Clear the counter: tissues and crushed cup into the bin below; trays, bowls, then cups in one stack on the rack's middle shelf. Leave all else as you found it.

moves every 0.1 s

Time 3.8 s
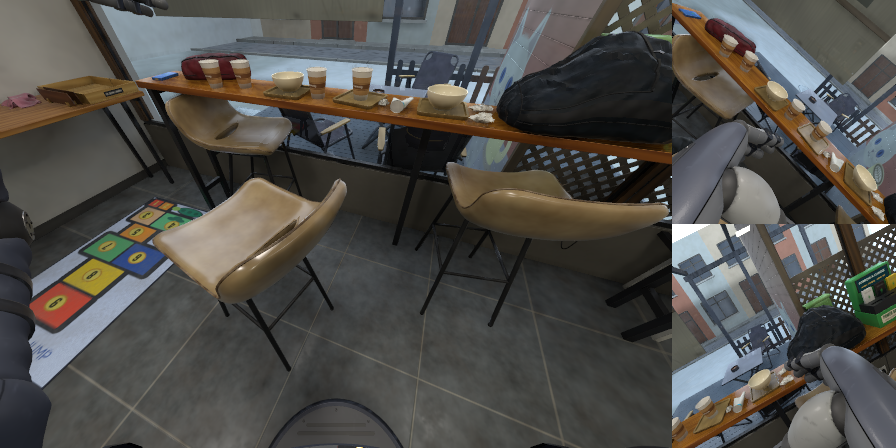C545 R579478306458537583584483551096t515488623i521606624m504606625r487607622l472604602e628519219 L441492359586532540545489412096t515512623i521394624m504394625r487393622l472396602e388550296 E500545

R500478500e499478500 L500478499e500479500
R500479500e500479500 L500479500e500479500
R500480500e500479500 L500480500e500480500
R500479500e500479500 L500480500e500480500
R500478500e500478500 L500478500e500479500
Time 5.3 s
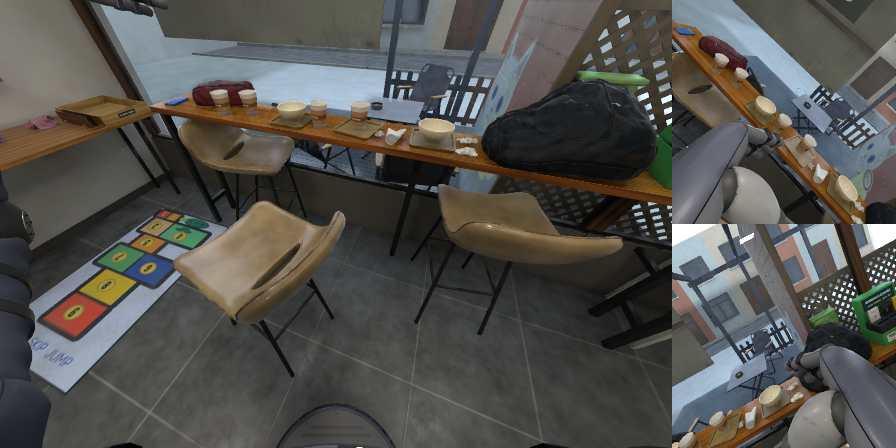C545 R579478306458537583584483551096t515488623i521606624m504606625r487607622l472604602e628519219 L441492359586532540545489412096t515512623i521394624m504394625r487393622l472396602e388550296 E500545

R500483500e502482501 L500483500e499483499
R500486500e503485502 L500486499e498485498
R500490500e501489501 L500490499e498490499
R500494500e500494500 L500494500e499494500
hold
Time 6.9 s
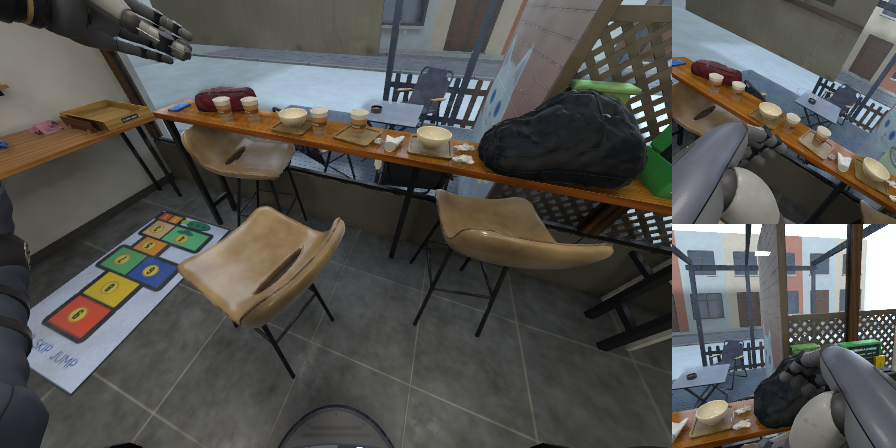C545 R603507326486560578572452550065t515508624i521588626m504589625r488587622l472591609e637541233 L440512359577554535537507407081t515501624i521405625m504405625r488405622l472403606e383558292 E500545

R530535528496503482500t500501500i500496500m500495500 L500523501502503511500t500499500i500501500m500502500l500499500
R530535528496503482500t500510500i500496500m500498500 L501523501502503511500l500501501
R529535527496503482500t501523497i500489499m500495499e498541516 L501522500502504511500
R528535526495503482500t500498500i500500499m500499500 L500522499502504511500l500502501
R524534525495503482500i500503500 L500523499502503510500
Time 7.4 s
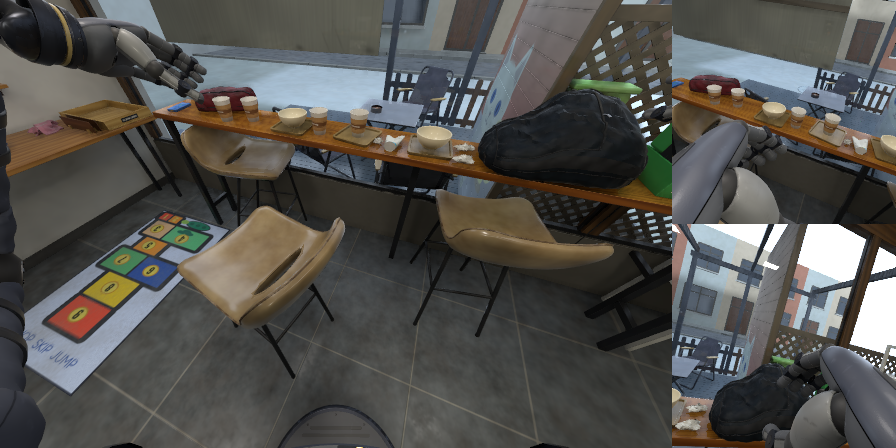C545 R620526341511567573555435552049t515518624i521581625m504584625r488585622l473586609e637563243 L440525359567567533529517406079t515500625i521406625m504406625r488405622l472405607e380563288 E500545

R518532523496502482500 L501522499502503510500
R512532522496502482500 L501523500502504511500
R507531520496502483500 L501523500502504511500
R499529518496501484500 L501523499502503511500
R493527515495499487500 L500522499502503511500
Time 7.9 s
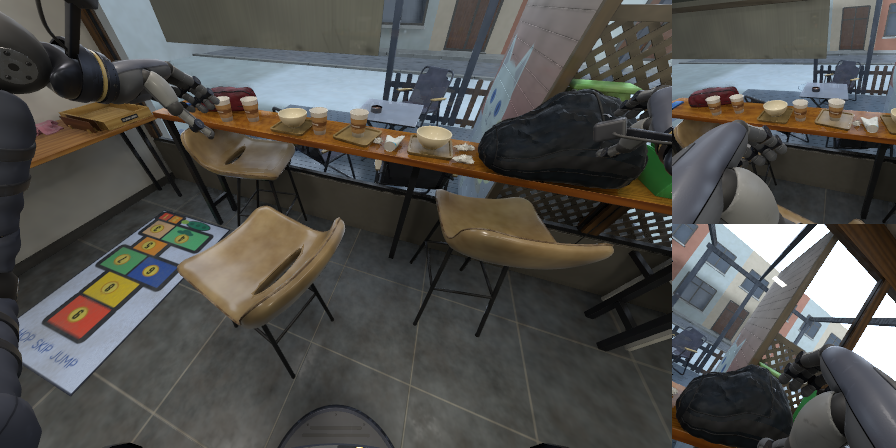C545 R625543352534566567534425556060t515510625i521584625m504584625r488585622l473586609e636568243 L440538358554578532519526405079t515500625i521406625m504406625r488405622l472404607e378567284 E500545

R487525513494494493500e502491498 L500522500503504511500
R483524511492489499500e501492498 L501523500502504510500
R476523509491487502500 L501523499502503510500
R470521507491487502500 L501523499502503511500
R463520505491486502500 L501524499502504511500
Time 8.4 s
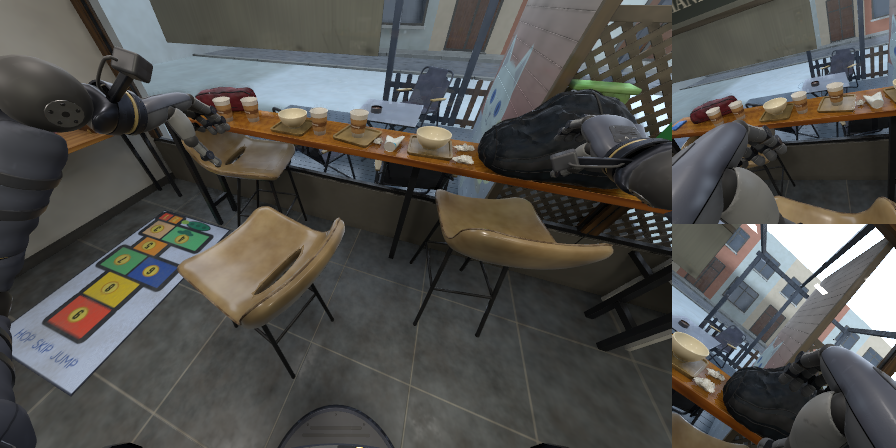C545 R612557357522575562519434573060t515510625i521584625m504584625r488585622l473586609e637563243 L440551358539586532507532406079t515500625i521406625m504406625r488405622l472404607e376570280 E500545

R457518504491486502500 L501523500502504511500
R453518503491487502500 L501523500502503511500
R451518503491487501500 L501523500502503511500
R450518502490486501500 L501524500502503510500
R449517502490486502500 L501523500502504510500
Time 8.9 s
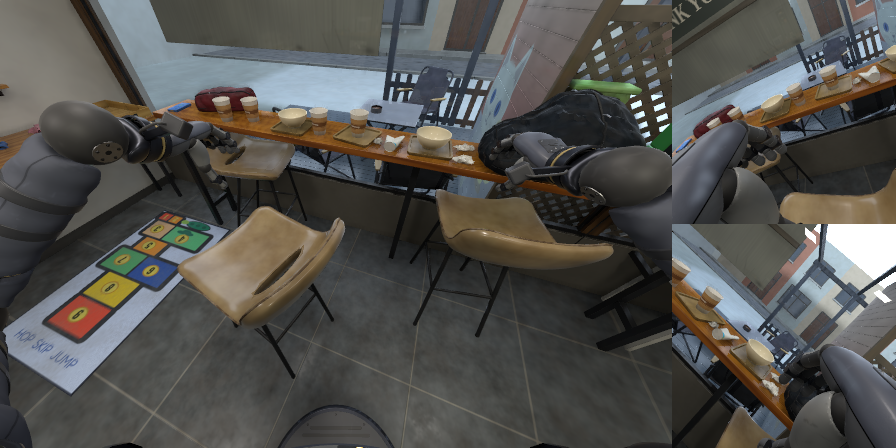C545 R585567357506585552501448585060t515510625i521584625m504584625r488585622l473586609e632574256 L440564358524591534494536407079t515500625i521406625m504406625r488405622l472404607e374573277 E500545

R449517502491487502500 L501523499502504511500
R449518502491487502500 L501524499503503511500
R449518502491487502500 L501524500503503511500
R453516502492488502500 L501522500502503510500
R471510501495492501500 L501513500501502506500
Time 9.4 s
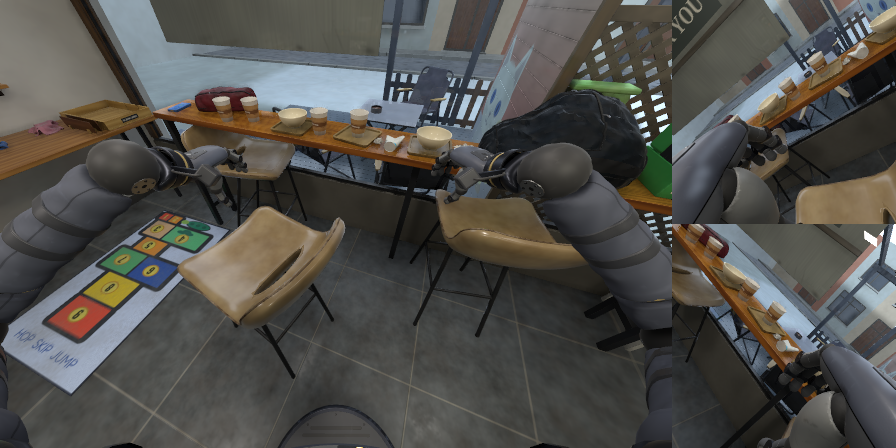C545 R559576358493592538482462591060t515510625i521584625m504584625r488585622l473586609e622582274 L440576358508593537481538409079t515500625i521406625m504406625r488405622l472404607e374576274 E500545

R490504500 L500505499500501502500
hold
hold
R501499500
hold
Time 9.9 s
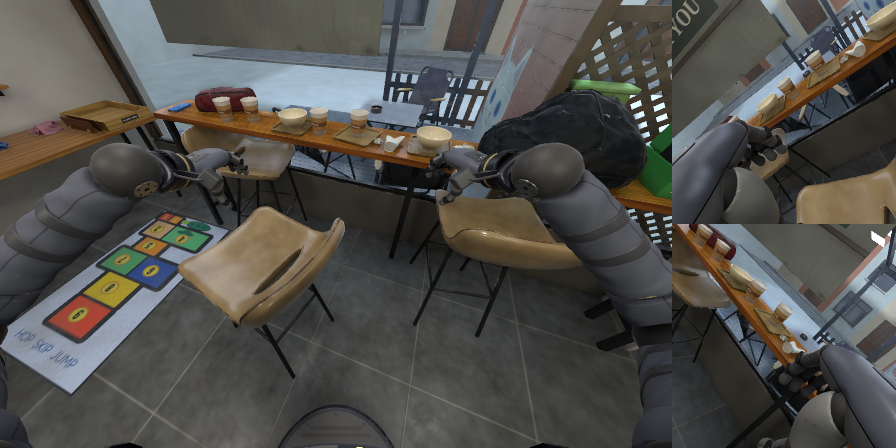C545 R558576358492593537481462591060t515510625i521584625m504584625r488585622l473586609e620583275 L440576358508593537480537409079t515500625i521406625m504406625r488405622l472404607e374576274 E500545

L499500501
hold
hold
hold
B501500497
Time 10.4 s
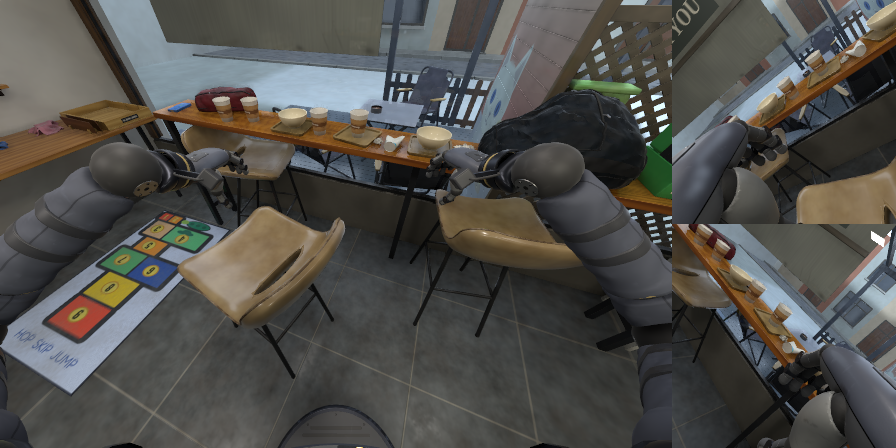C545 R558576358492593537481462591060t515510625i521584625m504584625r488585622l473586609e620583275 L440576358508593537481537409079t515500625i521406625m504406625r488405622l472404607e374576274 E500545

B505500490
L500500501 B512500478
B518499466
R502502503 L503501504 B523499455
R503502502 B528499447
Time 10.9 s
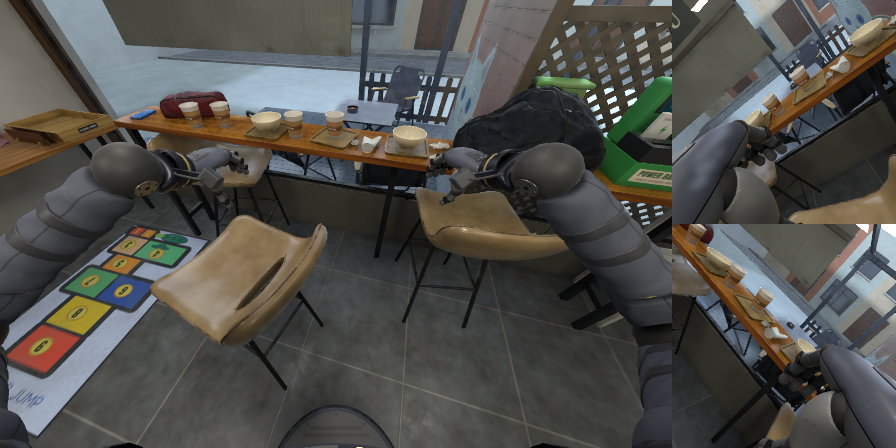C545 R558576358492593537481462591060t515510625i521584625m504584625r488585622l473586609e620583276 L441576359508593537481537409079t515500625i521406625m504406625r488405622l472404607e373576270 E500545

B533498440
B536498431
L501500501 B539497426
R502500501 B541497423
B542497422
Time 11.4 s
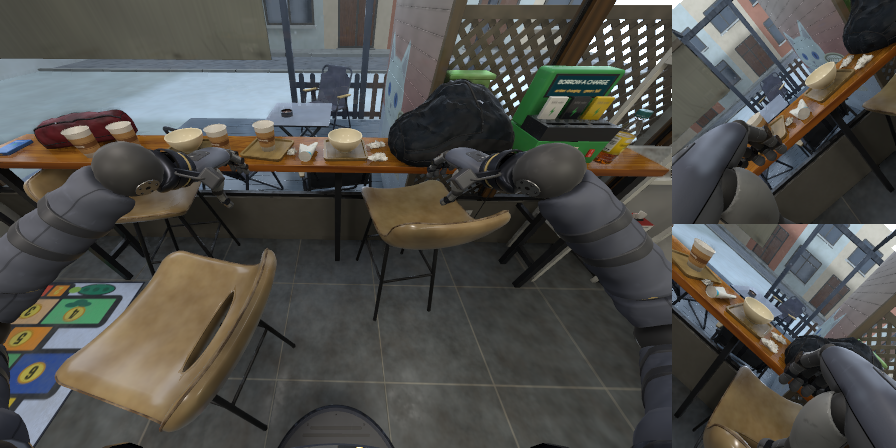C545 R558576358492593537481462591060t515510625i521584625m504584625r488585622l473586609e619583276 L441576359508593536481537409079t515500625i521406625m504406625r488405622l472404607e373576269 E500545

R502500500 L502500500 B542497422
B541497422
B539497425
B537497430
R500500499 B534498437
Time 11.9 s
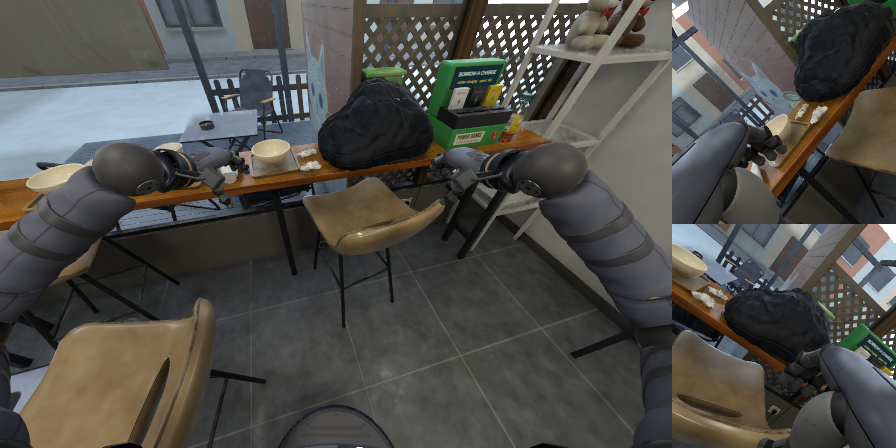C545 R558576358492593537481462591060t515510625i521584625m504584625r488585622l473586609e619583276 L441576359508593536481537409079t515500625i521406625m504406625r488405622l472404607e373576270 E500545

B529498446
L499499498 B524498454
L498499497 B519499463
R499498498 B514499476
B508499487
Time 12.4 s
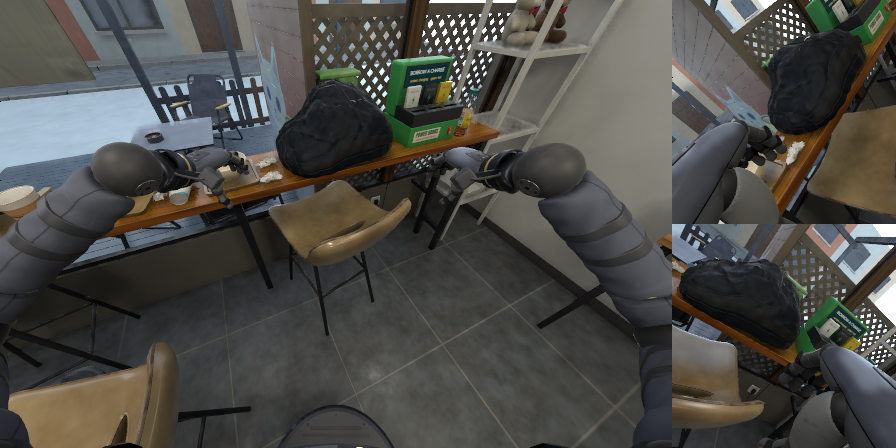C545 R558576358492593537481462591060t515510625i521584625m504584625r488585622l473586609e620583275 L440576359508593536480537409079t515500625i521406625m504406625r488405622l472404607e373576273 E500545

R497499499 L497499498 B504499497
B506499508
B514499521
B523500535
R499503505 L499503505 B531501549
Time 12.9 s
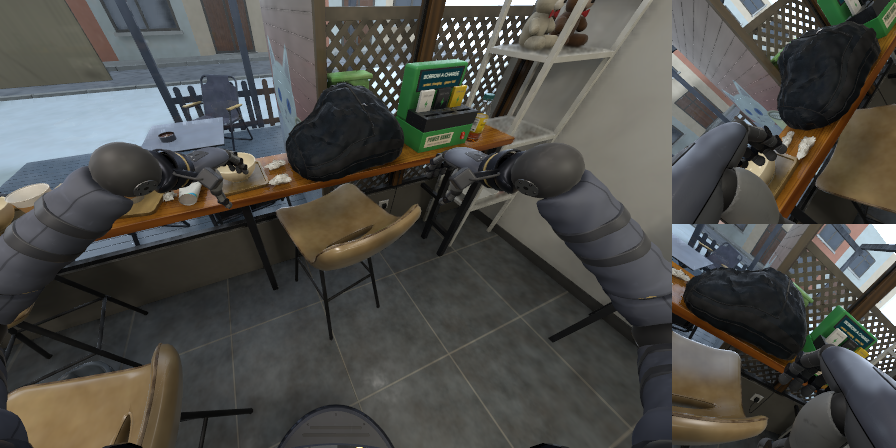C545 R558576358492592538481462590060t515510625i521584625m504584625r488585622l473586609e621583273 L440576359508593537480538409079t515500625i521406625m504406625r488405622l472404607e374576276 E500545

B537501559
R497501503 L497502502 B542502567
R498499500 B547503575
R498499499 L498499498 B551504581
R498500501 B553504582
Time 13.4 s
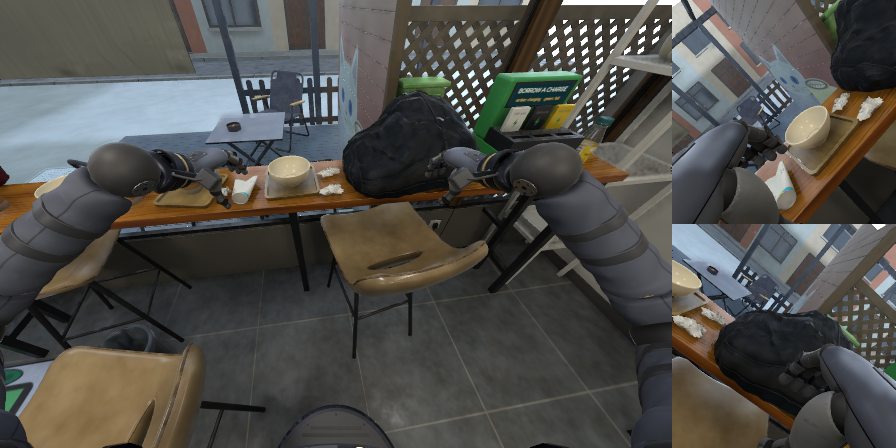C545 R557576358492592537481462590060t515510625i521584625m504584625r488585622l473586609e621583270 L439576358508593537481538409079t515500625i521406625m504406625r488405622l472404607e375576275 E500545

B553505583
B553505582
R499499498500499500500 B551505578
B548504571
R500499498500500500500 B544504563
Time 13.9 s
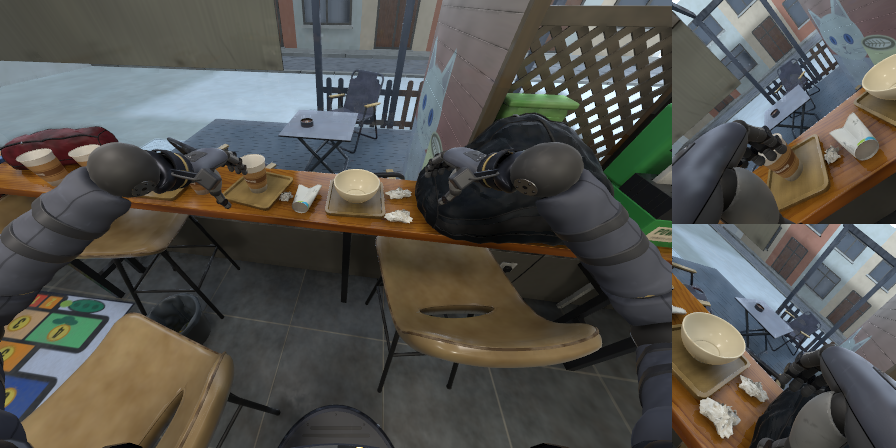C545 R557576358492593537480463591060t515510625i521584625m504584625r488585622l473586609e622583270 L440576358508593536481537409079t515500625i521406625m504406625r488405622l472404607e375576274 E500545

B538503555
L501500499 B531502545
B524502533
R501498497 L501498497 B516501522
R502498497 L502498498 B508501510
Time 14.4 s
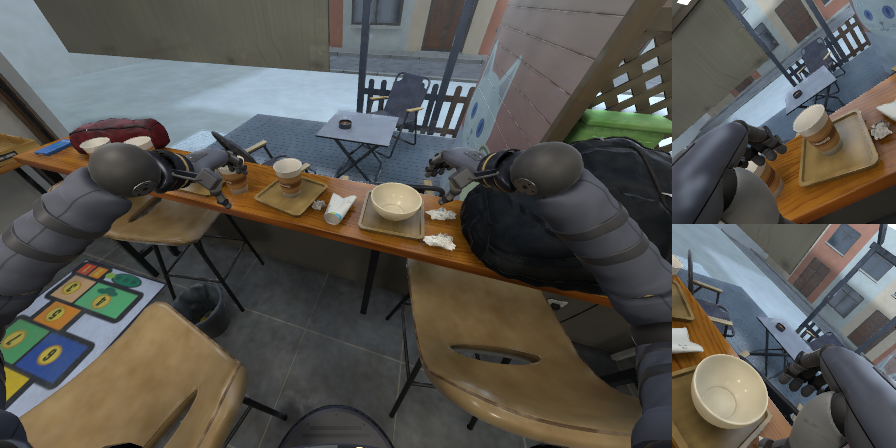C545 R558576358492593536480463591060t515510625i521584625m504584625r488585622l473586609e621583274 L440577358508593536481537409079t515500625i521406625m504406625r488405622l472404607e374576273 E500545

R503499497
hold
hold
hold
hold
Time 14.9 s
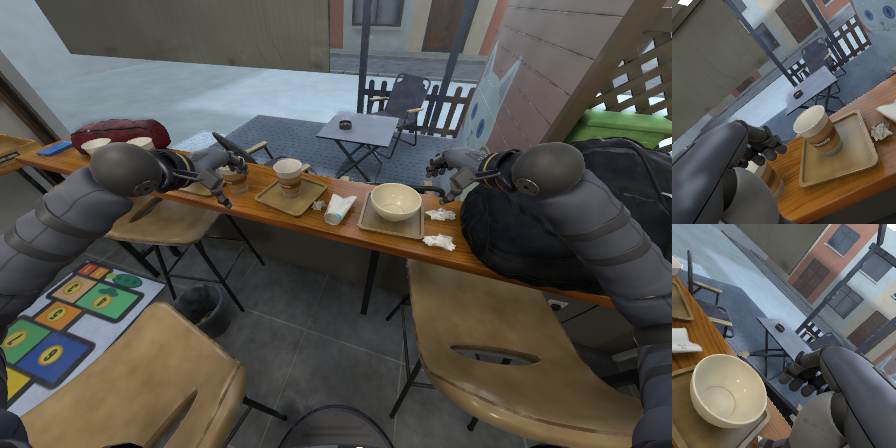C545 R558576358492593537480462591060t515510625i521584625m504584625r488585622l473586609e621583275 L440576359508593537481537409079t515500625i521406625m504406625r488405622l472404607e374576274 E500545

hold
hold
L501499499
hold
L500500501t500502500i500498500m500498500r500499500l500498499 B500500500
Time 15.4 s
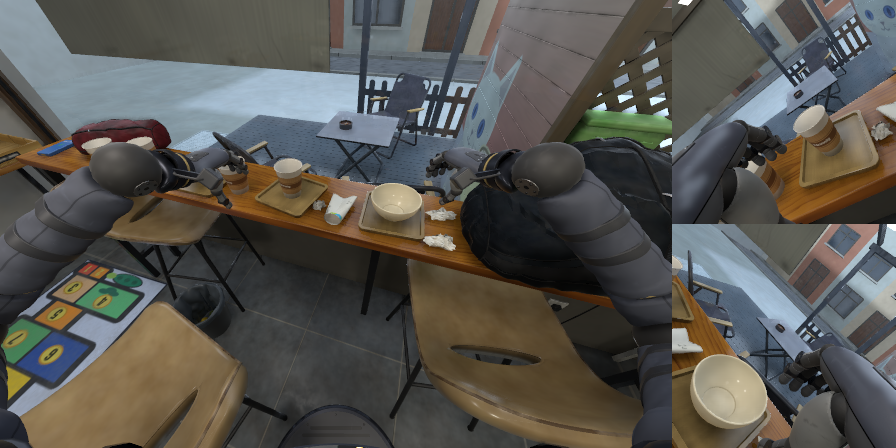C545 R558576358492593537480462591060t515510625i521584625m504584625r488585622l473586609e620583275 L440576359508593537481537409079t515500625i521406625m504406625r488405622l472404607e374576274 E500545

L504502512499503504500t500511499i500491500m500490500r500492500l500492496
L512503528498508509500t500512498m500488500r500489500
L518504538498511512500i500493499r500491500l500493496
L520504541498512513500t500503499i500497499
L519504540498512513500
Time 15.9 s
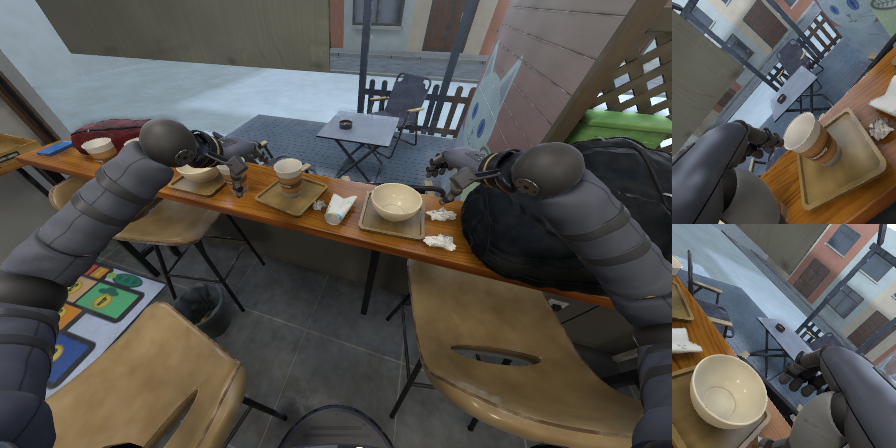C545 R558576358492593537480462591060t515510625i521584625m504584625r488585622l473586609e620583275 L447578375496595532460528413096t515512623i521395624m504394625r487393622l473397603e384576288 E500545

L517504539498512512500
L516504539498512512500
L517504539498512513500
L518504540498511513500
L518504540498511513500
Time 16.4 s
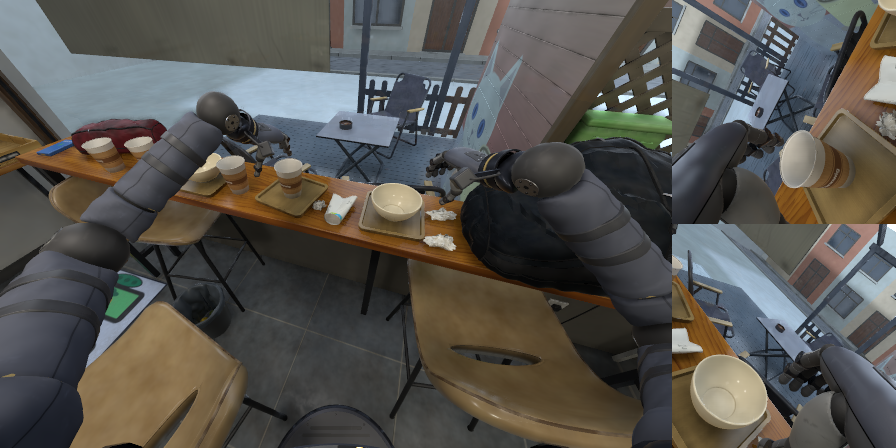C545 R558576358492593537480462591060t515510625i521584625m504584625r488585622l473586609e621583275 L456580396481594530437512423096t515513623i521394624m504394625r487393622l473397603e402570305 E500545

L518504539499512512500
L517504539499512512500
L512503527499508509500
L505501511
L500500502
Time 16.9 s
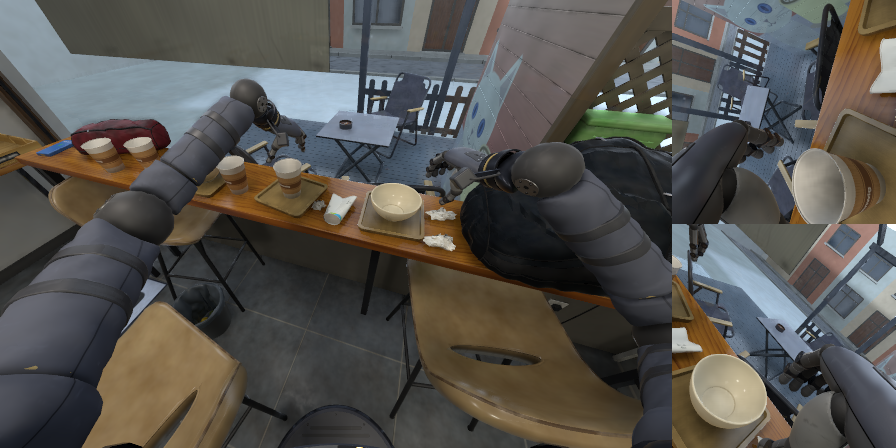C545 R558576358492593537480462591060t515510625i521584625m504584625r488585622l473586609e620583275 L461582409471591531426499433096t515513623i521394624m504394625r487393622l473397603e420561314 E500545

hold
hold
L500508499
L500519499501501500500
L499524499
